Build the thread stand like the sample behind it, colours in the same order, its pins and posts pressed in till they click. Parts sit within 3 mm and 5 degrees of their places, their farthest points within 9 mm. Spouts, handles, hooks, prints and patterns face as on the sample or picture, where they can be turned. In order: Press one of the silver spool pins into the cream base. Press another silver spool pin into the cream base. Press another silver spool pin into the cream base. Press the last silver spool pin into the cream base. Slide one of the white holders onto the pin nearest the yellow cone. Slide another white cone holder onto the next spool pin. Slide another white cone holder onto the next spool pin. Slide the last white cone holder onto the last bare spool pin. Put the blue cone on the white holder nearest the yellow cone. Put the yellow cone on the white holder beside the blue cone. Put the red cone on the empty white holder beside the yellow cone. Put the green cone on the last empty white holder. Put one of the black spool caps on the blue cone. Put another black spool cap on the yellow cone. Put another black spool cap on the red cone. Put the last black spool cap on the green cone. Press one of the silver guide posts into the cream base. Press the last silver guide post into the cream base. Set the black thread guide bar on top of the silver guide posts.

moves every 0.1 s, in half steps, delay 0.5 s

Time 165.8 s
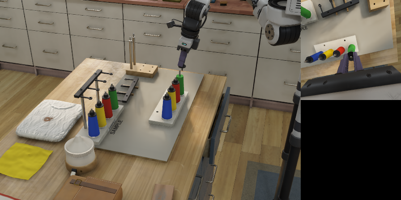C532 R529682615480598507532500595016e588615686

R500520500
R500524500
R502532501
R500534500
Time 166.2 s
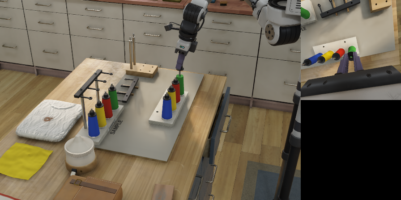C532 R527685615480598507531500595016e587617686

R500534500
R499528502
R499530502
R499530502
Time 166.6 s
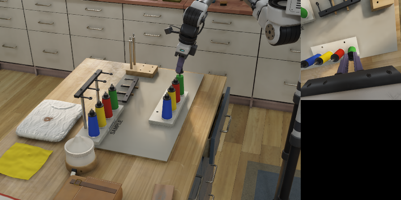C532 R527689615479598507531500595016e586619687

hold
hold
R500514503
R502504501500500497516
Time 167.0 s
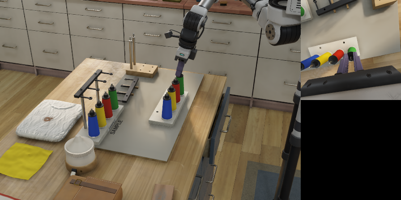C532 R527692615479597507531500595016e585620687

R502502501
hold
hold
hold
R500500500
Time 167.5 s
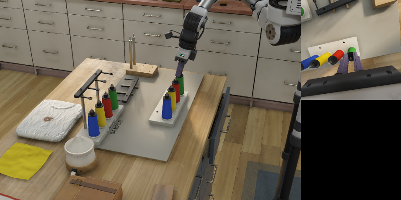C532 R527693615479598507531500595016e586621687

hold
hold
R499486502
R495468504500500500506
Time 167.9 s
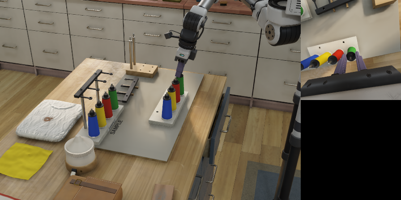C532 R527693615480598507531500595032e586621687

R486456515
R479454521500502500500
R476466525500510500500
R475480526500518500500
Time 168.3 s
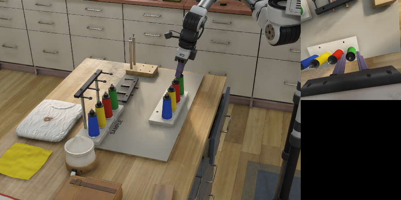C532 R527693615480598507531500595032e586620687

R465484539500524500500
R450480555500528500500e501502498
R438478568498532499500
R430476575498534499500
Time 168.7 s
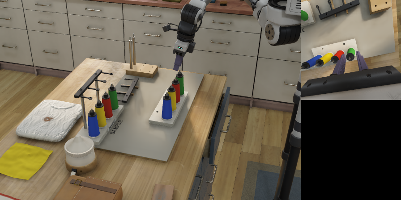C532 R524684618480598507532500595038e588617687

R428472578500534500500
R428472578500534500500
R428472578500536500500
R426474580501536498500
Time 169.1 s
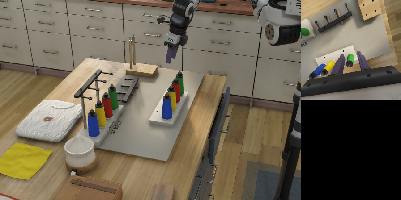C532 R517680626482598510546500589038e589616687

R426472580500534500500
R429474576500534500500
R436476570500532500500
R445480559500528500500
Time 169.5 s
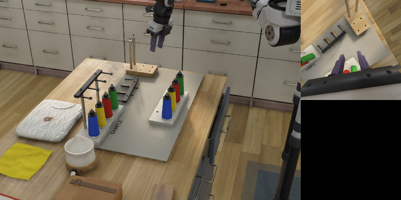C532 R501674644486598513569501572038e585615684

R461488541500524500500
R475496526502520501500
R479510521502512501500
R479522524
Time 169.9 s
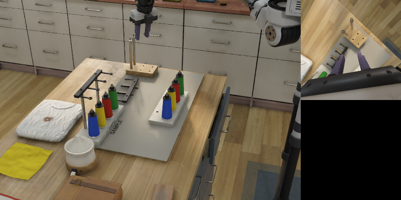C532 R488669659490598514583500555038e579615681

R482534517
R491536508
R498524503
hold
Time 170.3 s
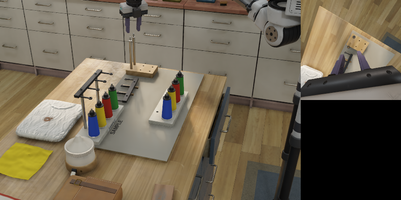C532 R479667669494599516593500538038e571616676

hold
hold
R500522500500502500500
R500548500
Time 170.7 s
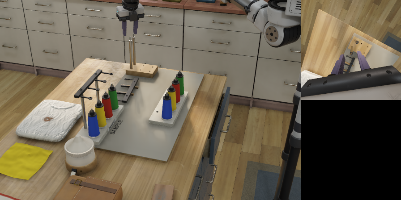C532 R476673672494599516593500537038e569620676

R500566500
R500566500
R500550500
R500532500
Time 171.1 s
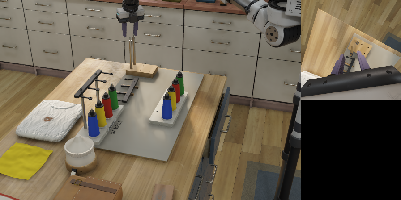C532 R476674672494599516593500537038e569620676

R500514500
hold
hold
R500500500500500500462
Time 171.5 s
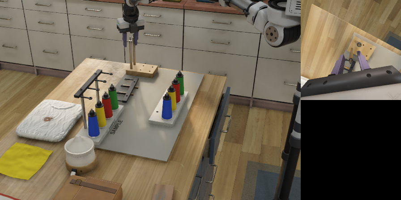C532 R476688672494599516593500537038e569626678

hold
hold
hold
hold
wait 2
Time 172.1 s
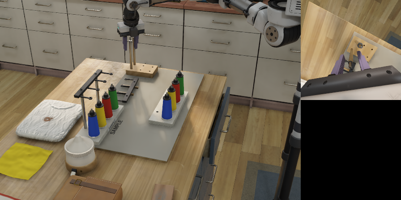C532 R476689672494599516593500536038e569627678

hold
hold
hold
R500484500
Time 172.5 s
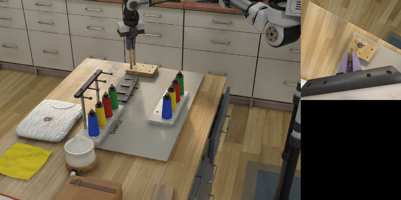C532 R476689672494599516593500537010e568627678

R500466500
R503438492
R506424482
R509440475500496500500
R512468469500492500500
R516490457501486498500
R521496440500480500500
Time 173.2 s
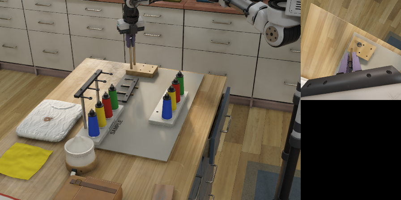C532 R476683671494599516593500537010e569624677

R528502421500474500500
R533508407498472499500
R535510398498472499500
R536508397498472499500
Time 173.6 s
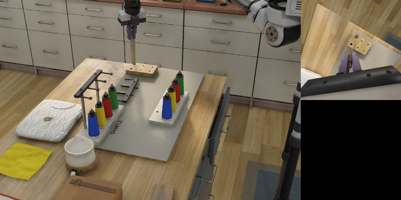C532 R479674664493598516591500542010e571618677

R536508397500472500500e490500493
R538508398500472500500e485504491
R536508397498472499500e479500484
R536508397498472499500e477496480
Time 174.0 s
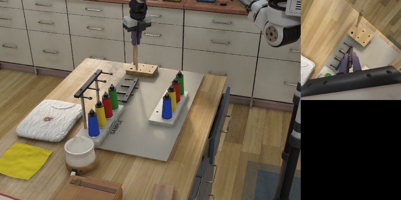C532 R484675649490598515583500556010e572617677

R536508397500470500500e473500476
R538508398500470500500e471502475
R538508398498472499500e466502469
R538508398498472499500e464498462
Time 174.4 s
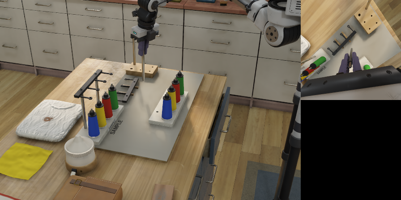C532 R491677627487598513569500572010e570617676

R537508400500472500500e462498458
R533508407500474500500
R525506428500480500500
R517504452500488500500
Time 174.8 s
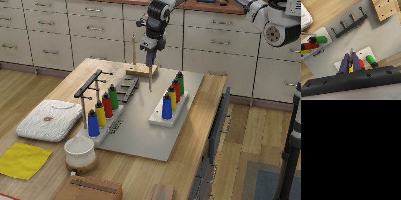C532 R499679606485598510553500585010e565616671

R507502478498494499500
R502500494
hold
hold
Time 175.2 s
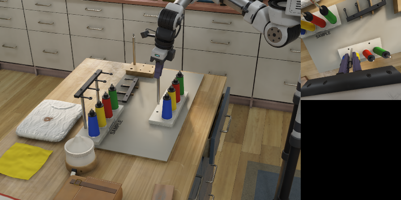C532 R506680584483598507534499594010e555616661

R492506504
R484512505
R481516505
R488514503500500503500
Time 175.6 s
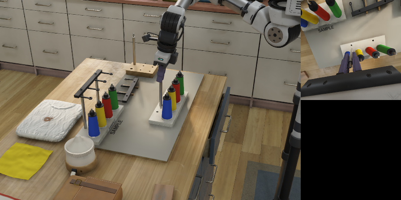C532 R507681581484599506532500595010e554616659

R493512502
R499510502
R500510500
R500510500
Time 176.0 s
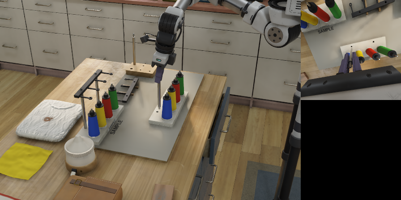C532 R505682582484599506532500595010e554617659

R500510500
R500510500
hold
hold
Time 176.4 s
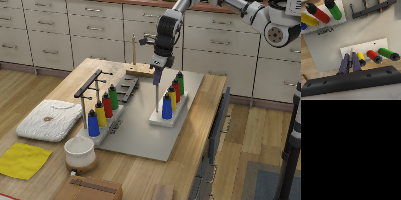C532 R504685582483598506532500595010e553618659

hold
R500510500
R499522502
R497530500
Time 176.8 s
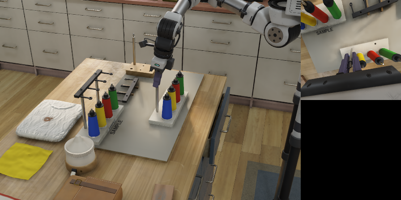C532 R504687582483598506532500595010e553619659

R497540500
R497554500
R499568502
R499568502
R499564502
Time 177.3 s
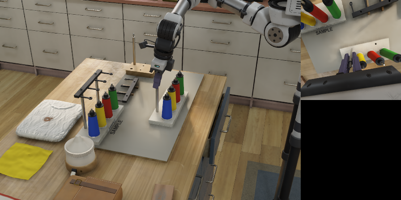C532 R504688582483598506532500595010e553620659

R499558502
hold
hold
hold
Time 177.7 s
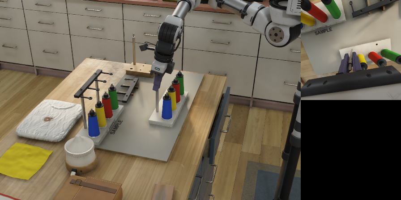C532 R504691582481598506532500595011e552621659

R500528500
R500518500
R500506500
R501498498
